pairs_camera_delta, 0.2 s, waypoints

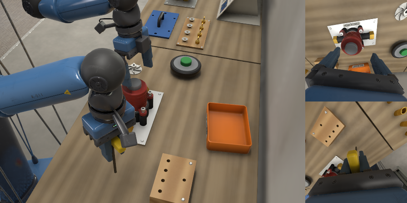R -87 107 681, -2 71 70, -76 44 -47, 22. L -43 -84 879, 12 77 63, 55 -58 60, 94. Base. Camera 711, 2 -72 -70

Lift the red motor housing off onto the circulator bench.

R: position x=+1 y=+11 z=-11 rotation rx=-0.5 ry=+1.6 rz=+1.2 grip=-22 | L: position x=-9 y=+13 z=-5 rotation rx=-0.4 ry=-0.1 rz=+0.3 | base forward=+0 left=+1 turn_left=+0.0
